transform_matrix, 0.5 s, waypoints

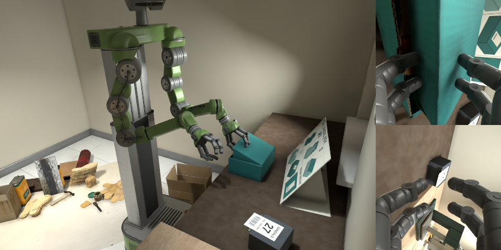R 480 -148 176, 82 -40 -41, 49 13 86, 24, tips 18 -20 146, 18 20 146, -18 20 146, -18 -20 146. L 537 75 122, 63 -7 -78, 77 -8 63, 45, tips 18 31 146, 18 -30 146, -18 -29 146, -18 31 146. Base. Camera 868 -1072 768, -45 80 -40, 88 47 -5
right matrix: 0.291 0.489 0.822 0.480 0.908 0.130 -0.399 -0.148 -0.302 0.863 -0.406 0.176; gripper: 0.024; thumb: 0.018 -0.020 0.146; index: 0.018 0.020 0.146; middle: -0.018 0.020 0.146; ring: -0.018 -0.020 0.146
left matrix: 0.106 0.772 0.627 0.537 0.994 -0.079 -0.070 0.075 -0.005 0.631 -0.776 0.122; gripper: 0.045; thumb: 0.018 0.031 0.146; index: 0.018 -0.030 0.146; middle: -0.018 -0.029 0.146; ring: -0.018 0.031 0.146
base: 0.000 0.000 0.000

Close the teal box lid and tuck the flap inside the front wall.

right matrix: 0.294 0.485 0.823 0.497 0.915 0.105 -0.389 -0.166 -0.275 0.868 -0.413 0.168; gripper: 0.029; thumb: 0.018 -0.023 0.146; index: 0.018 0.023 0.146; middle: -0.018 0.023 0.146; ring: -0.018 -0.023 0.146
left matrix: 0.093 0.865 0.494 0.531 0.996 -0.079 -0.048 0.075 -0.002 0.496 -0.868 0.118; gripper: 0.030; thumb: 0.018 0.029 0.146; index: 0.018 -0.029 0.146; middle: -0.018 -0.028 0.146; ring: -0.018 0.028 0.146
